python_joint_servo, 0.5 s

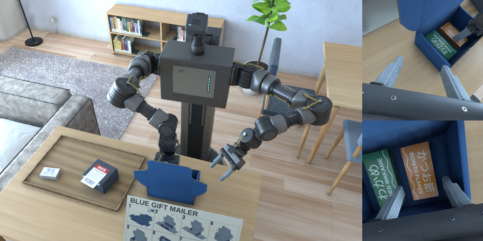R joints 105 2 -119 98 -61 -1 4, 536 -41 54, 22 1 -98, 1 -100 -1, 72. L joints 101 56 -109 127 -34 -14 -78, 523 191 144, 46 -56 -70, -77 -63 0, 70. Torso joints 652. Base. Camera 1356 199 1227, -71 -15 -69, -22 98 1
right.servo_j([1.835, 0.040, -2.077, 1.712, -1.057, -0.024, 0.073])
right.gripper.move(0.072)
left.servo_j([1.764, 0.986, -1.906, 2.217, -0.590, -0.247, -1.357])
left.gripper.move(0.070)
torso.move(0.652)
base.move(0.000, 0.000, 0.000)

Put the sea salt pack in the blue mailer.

right.servo_j([1.991, 0.250, -2.065, 1.991, -1.084, -0.069, 0.095])
right.gripper.move(0.081)
left.servo_j([1.765, 0.983, -1.906, 2.217, -0.592, -0.248, -1.354])
